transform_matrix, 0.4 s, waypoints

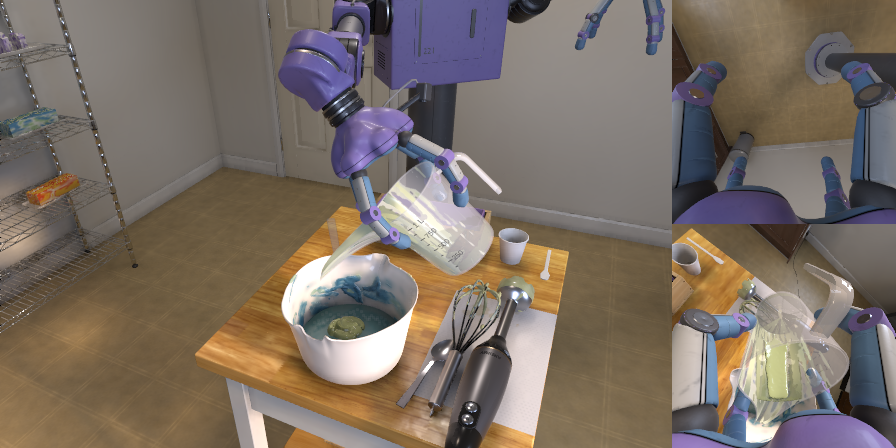R 863 -363 245, 37 50 -78, 71 -70 -11, 110, tips 0 -64 178, 71 -3 179, -1 65 178, -57 -2 179. L 329 363 347, 0 0 -100, 0 -100 0, 195, tips 0 110 179, 110 0 179, 0 -110 179, -110 0 179. Camera 1495 -614 626, -85 16 -51, 21 98 -4
right matrix: 0.602 0.706 0.373 0.863 0.509 -0.700 0.501 -0.363 0.615 -0.112 -0.781 0.245; gripper: 0.110; thumb: 0.000 -0.064 0.178; index: 0.071 -0.003 0.179; middle: -0.001 0.065 0.178; ring: -0.057 -0.002 0.179
left matrix: 1.000 0.001 0.000 0.329 0.001 -1.000 0.000 0.363 0.000 0.000 -1.000 0.347; gripper: 0.195; thumb: 0.000 0.110 0.179; index: 0.110 0.000 0.179; middle: 0.000 -0.110 0.179; ring: -0.110 0.000 0.179

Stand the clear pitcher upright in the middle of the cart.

right matrix: 0.441 0.873 0.210 0.807 0.825 -0.486 0.287 -0.338 0.352 0.046 -0.935 0.198; gripper: 0.095; thumb: 0.000 -0.062 0.178; index: 0.047 0.002 0.175; middle: 0.000 0.047 0.175; ring: -0.035 0.004 0.173
left matrix: 1.000 0.000 0.000 0.329 0.000 -1.000 -0.001 0.363 0.000 0.001 -1.000 0.347
